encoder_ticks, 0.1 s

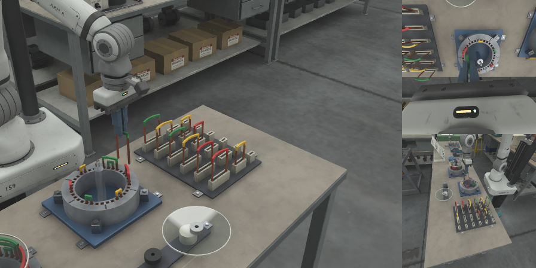R joints -23 5 113 0 62 13, 443 163 1089, 0 0 -100, 18 -98 0, 4. Torso joints 485. Camera 1246 -345 1675, -60 59 -54, 68 73 3
1786,2102,3333,2048,2757,2191,4,485

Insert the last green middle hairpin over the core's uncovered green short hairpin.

1850,2084,3360,2048,2748,2014,0,485
